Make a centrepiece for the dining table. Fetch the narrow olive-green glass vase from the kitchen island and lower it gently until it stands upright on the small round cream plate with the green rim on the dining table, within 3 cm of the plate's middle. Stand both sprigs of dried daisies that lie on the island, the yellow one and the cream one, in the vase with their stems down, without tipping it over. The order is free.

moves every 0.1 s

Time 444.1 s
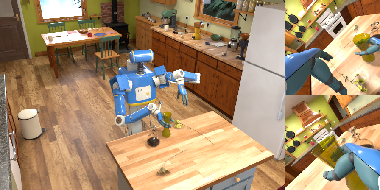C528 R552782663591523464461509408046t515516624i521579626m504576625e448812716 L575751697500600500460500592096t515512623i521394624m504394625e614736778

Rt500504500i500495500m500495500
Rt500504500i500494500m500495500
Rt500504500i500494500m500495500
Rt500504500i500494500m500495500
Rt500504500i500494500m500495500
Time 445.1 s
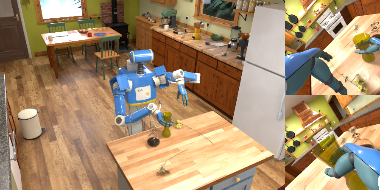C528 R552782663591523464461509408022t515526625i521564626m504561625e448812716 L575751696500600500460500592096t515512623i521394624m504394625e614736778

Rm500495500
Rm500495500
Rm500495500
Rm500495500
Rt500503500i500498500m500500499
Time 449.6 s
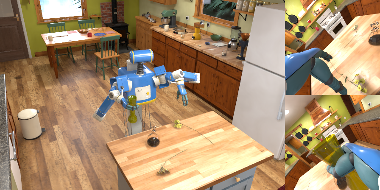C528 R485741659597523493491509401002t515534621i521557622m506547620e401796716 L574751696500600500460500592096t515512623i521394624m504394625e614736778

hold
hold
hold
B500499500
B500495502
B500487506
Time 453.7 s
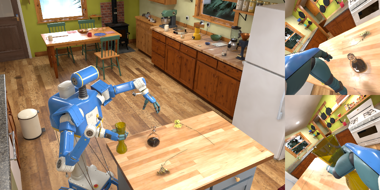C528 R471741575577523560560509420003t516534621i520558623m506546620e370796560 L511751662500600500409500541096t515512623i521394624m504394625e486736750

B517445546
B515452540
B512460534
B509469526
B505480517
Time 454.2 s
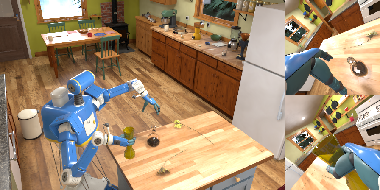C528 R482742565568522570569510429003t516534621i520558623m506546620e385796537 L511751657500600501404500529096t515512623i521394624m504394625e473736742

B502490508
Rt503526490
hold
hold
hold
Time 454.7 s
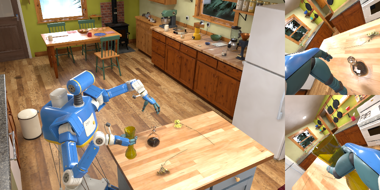C528 R484741566567523571571509430003t515534621i520558623m506546620e386796535 L511751658500600500404500527096t515512623i521394624m504394625e472736741

hold
hold
hold
hold
hold
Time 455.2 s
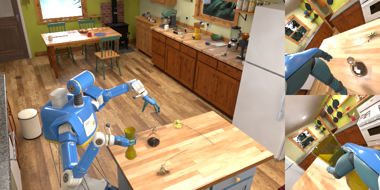C528 R484741565567523571571509430003t515534621i520558623m506546620e386796535 L511751657500600500404500527096t515512623i521394624m504394625e472736740

hold
Li499500500m500504500
Li498500500m500524497
Li496500500m501551480
Li495500500m502555456
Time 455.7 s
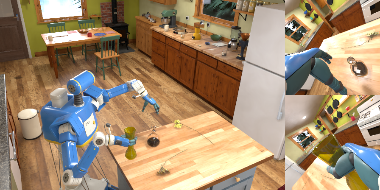C528 R484741565567523571571509430003t515534621i520558623m506546620e386796535 L511751657500600500404500527090t515512623i519394624m504420621e472736740

Lm501536456
Lm501513472
Lm501503491
Lm501501495
L499499500t500497501i500504501
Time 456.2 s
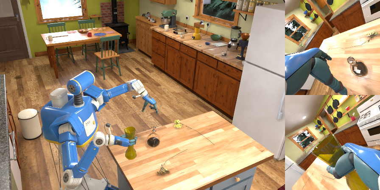C528 R484741565567523571571509430003t515534621i520558623m506546620e386796535 L511751657500600500404500527071t515512623i515396624m506456578e472736740

L503500489500501500500t500488501i500513501m500500497
L509501474500503500500t500489501
Rt506526490 L514503460500504500500t500488500i500508499
L517504453500505500500t500491496i500508489
L518504449500505499500t500489490i500511483
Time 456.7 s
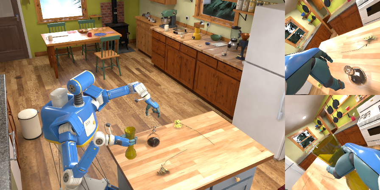C528 R484741565567523571571509430003t515534621i520558623m506546620e386796535 L515752646499600500405499531051t515499624i516410625m506456575e477736727

L517504449499505499500t500488483i500510483
L517504449499505499500t500491486i501509491
L517505450499505499500t501489491i502510497
L517512451500505499500t501489497i501512500
L515521454499505499500t501490499i501511500
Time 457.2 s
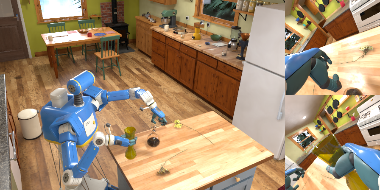C528 R484741565567523571571509430003t516534621i520558623m506546620e386796535 L526756617499600501408499540022t517480607i517430608m506456575e479737702

L512530460499504499500t501491499i500505500e497510463
L510537465499504499500i501504500
L509540467499504499500t500495500i500502500
L508541468499503500500t500503499i501504498m500500499
L508542467499503500500t500503500i500501500
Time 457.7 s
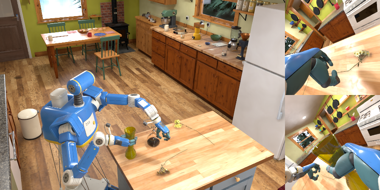C528 R484741565567523571571509430003t516534621i520558623m506546620e386796535 L532775598499600501411499546009t517470606i518437608m506456574e477744685

L508540468499503499500t500500499i500503499
L506536472499503499500t501492497i501507497m500500498
L505530477499503499500t500497500i500499500m500500501
L503519486m500500501
Lt500501502
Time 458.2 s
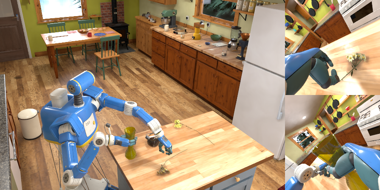C528 R484741565567523571571509430003t516534621i520558623m505546620e386796535 L536792584500600500414500551006t517469605i518439607m506456574e471751668

hold
hold
L498498503500500500500
Rt503526490 L498502502
L499512502500499500500
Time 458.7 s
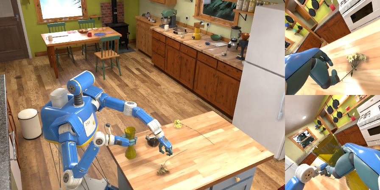C528 R484741565567523571571509430003t516534621i520558623m506546620e386796535 L536793584500600500414500551007t518469607i518437607m506456574e471751668

L499521503500498500500
L499525504500497500500
L499525505
L500525505500498500500
L499522504
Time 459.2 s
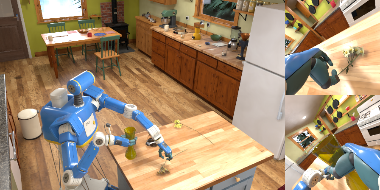C528 R484741565567523571571509430003t515534621i520557623m506546620e386796535 L536804585500600500412500548007t518469607i518437607m506456574e471758669

L499518503499498500500
L498514502
L499511502
L499509502
L499509503
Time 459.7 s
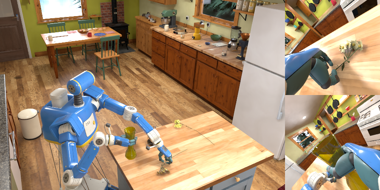C528 R484741565567523571571509430003t515534621i520557623m506546620e386796535 L536813585500600500411500546007t518469607i518437607m506456574e470762668

L498507502
L498503502e499498496
hold
Rt505526489i500486495
hold
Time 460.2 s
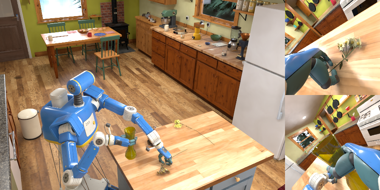C528 R484741565567523571571509430003t515534621i520557623m506546620e386796535 L536816585500600500411500546007t518469606i518437607m506456574e470762668

hold
Ri499488497m499495498
hold
L498497504i499500501
Rt506526490i500486495m501500500 L497496504
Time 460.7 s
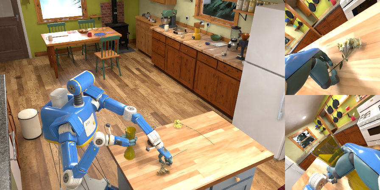C528 R484741565567523571571509430003t515534621i521559623m504546620e386796535 L536816585500600500411500546007t518469606i518437608m506456574e470762669

Ri500485494m501502501
Rm501501501 L498498502
Ri499488496m500496498
Ri499490497m500494497 Li500500499
Lt500495500i501506500
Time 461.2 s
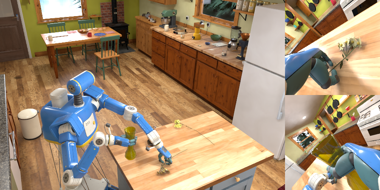C528 R484741565567523571571509430002t515534621i522557622m504547621e386796535 L536815586500600500411500546007t518469607i518437608m506456574e470762669

Rm500497498
hold
Li501506500
Rm501498499 Lt500499500i501506500
Lt500501500i501506499
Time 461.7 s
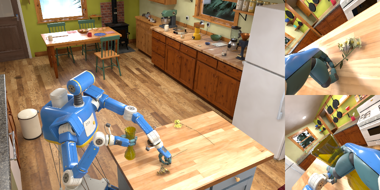C528 R484741565567523571571509430002t515534621i522557622m504547621e386796535 L536815586500600500411500546000t518464607i519445609m506456574e470762669

Lt500500499i500502498m500500499
Rt506526490i498489497m500496498 Lt500497498i500503497m500500497
Li500503498
Lm500500497
Ri499487496 Lm500500497
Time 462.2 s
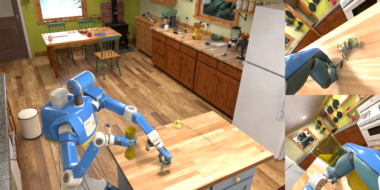C528 R484741565567523571571509430003t516534621i521558623m504547621e386796535 L536815586500600500411500546000t518463606i519449607m506456571e470762669

Lt500497499m500500497
Lm500500497
Lm500500497
hold
Li501503498m500500497
hold
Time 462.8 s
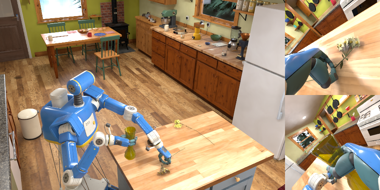C528 R484741565567523571571509430003t516534621i521558623m504547621e386796535 L536815586500600500411500546000t518463606i519449607m507456566e470762669

hold
L498495502
L498493502i500503499m500499500
L499489502
L499487502m500500501
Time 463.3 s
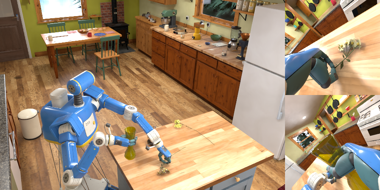C528 R484741565567523571571509430003t516534621i521558623m504547621e386796535 L536813586500600500411500546000t517463606i519449608m507455565e471761670

L499483502i500502499m500500502
L499479502
L499475502t500498499m500500502
L498472502
L498470502
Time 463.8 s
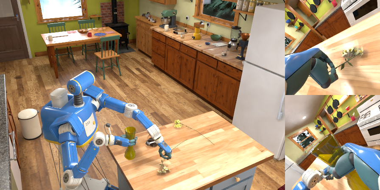C528 R484741565567523571571509430003t516534621i521558623m504547621e386796535 L536804586500600500411500546000t517463606i519449608m507456567e472756670

L498472502
L498481502
hold
Lm500500501
hold
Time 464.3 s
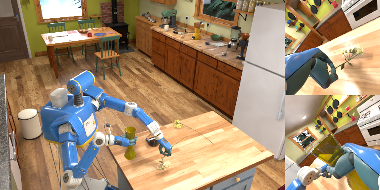C528 R484741565567523571571509430003t516534621i521558623m504547621e386796535 L536797586500600500411500546000t517463606i519449608m507456568e472753670

hold
L497487504496498501500
L496475506491496503500
L495467508488494504500
L494466508487493504500
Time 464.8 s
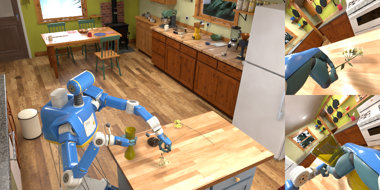C528 R484741565567523571571509430003t516534621i521558623m504547621e386796535 L534788587496599488409502540000t517463606i519449608m507456568e475752676

L493465507487493504500e508493520
L493463507486494504500e508493519
L492459507486494505500e506493518
L491455508485493505500e505493519
L490450510484492505500e505490520
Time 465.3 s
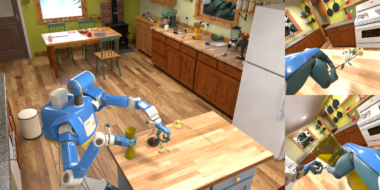C528 R484741565567523571571509430003t516534621i521558623m504547621e386796535 L531768589492593463404503528000t517463606i519449608m507456568e478748687

L489446511483491505500
L488444511483491506500
R499498503t505525490i499486495 L488443510482492506500
R503501511500499500500 L488444510482492506500t500499500i500503498
R508503521500498500500 L488444510483492506500
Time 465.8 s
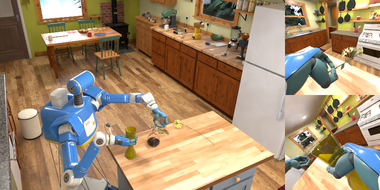C528 R484742566567522571571509430002t515534621i521557623m504547621e387796535 L526743591492578438401501514000t517463606i519449608m507456568e480744696

R510504527500497500500 L488445511483492506500e500487510
R510504527500497499500 L488445511483491505500
R510505527 L487444510483491505500
R510505527500498500500 L486444509483492505500
R510504527500497500500 L487447509482492506500
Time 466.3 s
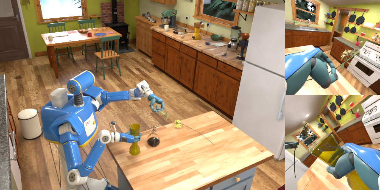C528 R490745580563521575575510434002t515534621i521557622m504547621e393799539 L520712595497554416400493499000t517463607i519449608m507456568e479737700

R510505526500497500500 L487451509482491506500
R510505526500497499500 L488456509482491505500
R510505527501497499500 L487462509483492505500e499493503
R510505527 L487468509483492505500
R510504527500498500500 L487472509483491505500
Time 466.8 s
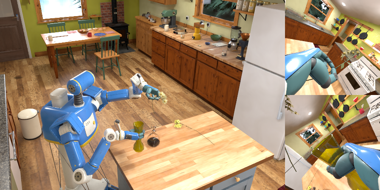C528 R495749592560519577577509437002t515534621i521557622m504547621e400801544 L515693598506529404402483489000t517463607i519449608m507456568e479733701

R510504527500497500500 L487475508482491506500
R510505526500497500500 L487477507482492506500
R510505526500497499500 L488477507482492506500
R510505526500497499500 L488476507483491505500
R509505525500497500500 L487476507483491505500
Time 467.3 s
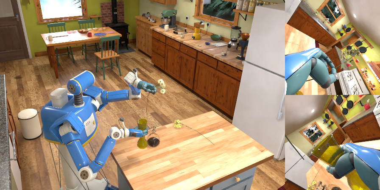C528 R501752605556518581581509442002t515534621i521557622m504547621e406804551 L510681601519500402407469482000t517463607i519449608m507456568e479734699

R508503523501498500500 L486476506483492505500
R504501515 L487477506483492505500
L488478506484492505500
R498498501499500500500 L489482505486493504500e497501483
L491485503490495503500e497503482
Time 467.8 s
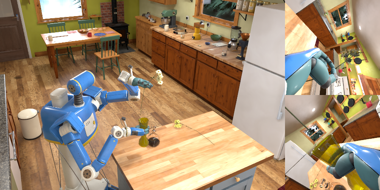C528 R503754611555517582582510443002t515534621i521557622m504547621e409805554 L505669604533476409413456480000t517463607i519449608m507456568e478733693

L495491502494497502500
L498496502
hold
Rm501496497
R499498501
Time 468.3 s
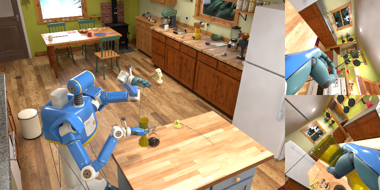C528 R503754611555517582582509443002t515534621i522557622m505546620e409805554 L504668604536472411414453480000t517463607i519449608m507456568e477734690

hold
Ri499488496m500495497 L498498501
R499498500 L498498501
L498499501
L498499501
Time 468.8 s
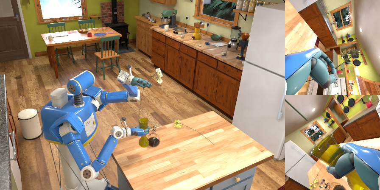C528 R503754610555517582582509443002t515534621i522557622m505546620e409805554 L504668604536472411414453480000t517463607i519449608m507456568e477733690

Rm500496498
hold
hold
R499497502m501498499 L505506504501499498500e502511499
R499495502 L510513506503497497500e503520498
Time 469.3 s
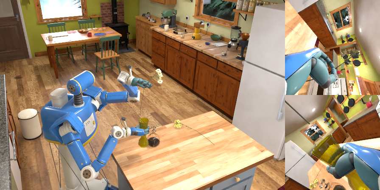C528 R503753610555517582582509443002t515534621i522557622m504546620e409805554 L506669604537472411413455478000t517463607i519449608m507456568e477735690

R499493502 L511518505503496496500e502527493
R499492501m500496497 L506516503503497496500e501526492
R499490501 L500515500503499496500e500522492
R498487501 L494510499502500496500e500518495
R498486502m501498499 L491509498502500496500e499515494
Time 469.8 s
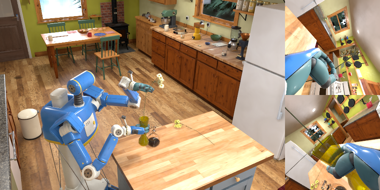C528 R503750610555517582582509443002t515534621i522557622m504546619e411803554 L507678604537474411411462474000t517463607i519449608m507456568e478746687

R498484501 L491507498502500496500e499512495
R499484501 L493509497503500497500e499511496
R499482501m500495498 L494508498503500498500e500506499
R499482501 L494508499504501498500
R498481502 L495509500505502499500
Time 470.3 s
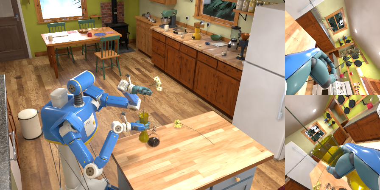C528 R503742610555517582582509443002t515534621i522557622m505546620e415798553 L505683602536478409410467472000t517463607i519449608m507456568e478750686

R498481502 L496509501506502500500
R499480502 L496509501507502500500
R499480501 L497508501508502501500
R499481501 L498508502508503502500
R498481501 L499508502509503503500
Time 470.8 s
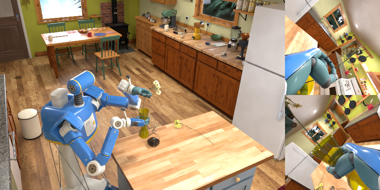C528 R503735610555517582582509443002t515534621i522557622m505546620e420792553 L504688602533489406409469472000t517463607i519449608m507456568e478751687

R498482502e507487497 L499508502509503503500
R498483502e506487497 L500505500508503503500
R499484502 L500504498507502502500
R499486501 L501502496507501502500
R499487501 L501502495506500502500
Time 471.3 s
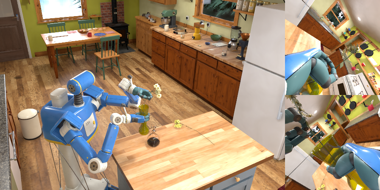C528 R503727611555517582582509443002t515534621i522557622m505546620e424786552 L505692600529505404410468471000t517463607i519449608m507456568e478748688

R498488501 L501502494506500502500
R498490501 L501504494506500502500
R498492501 L502506494506500502500
R499495501t506526490m500496498 L501507495505500502500
L500504497504500502500
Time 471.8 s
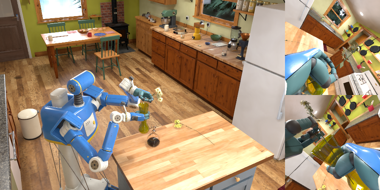C528 R503724610555517582582509443002t516534621i522557622m504546620e425783552 L506696597529515405411468468000t517463607i519449608m507456568e478745685

L499501500
hold
R498497502m501497499
hold
hold
